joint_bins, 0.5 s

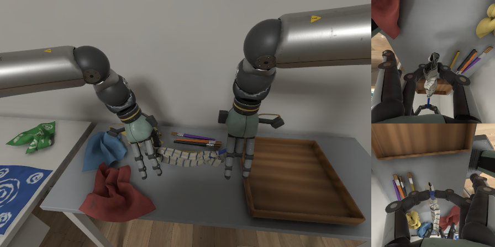R joints 128 23 -116 108 -69 30 -8, 494 -98 154, 0 2 -100, -100 0 0, 4, tips 0 -14 129, 23 80 144, 0 8 130, -23 88 140. L joints 112 46 -106 112 -64 22 -20, 504 130 112, 0 -37 -93, 100 -1 0, 0, tips 0 13 146, 23 -85 143, 0 -4 148, -23 -77 145. Torso joints 617. Base. Camera 139 8 552, 75 7 -65, 9 -100 0

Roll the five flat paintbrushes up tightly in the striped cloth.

126 127 127 129 128 125 128 0 128 128 128 128 128 128 128 128 128 128 129 127 128 127 128 128 127 127 128 0 128 128 128 128 128 128 128 128 128 128 128 128 128 128 128 128
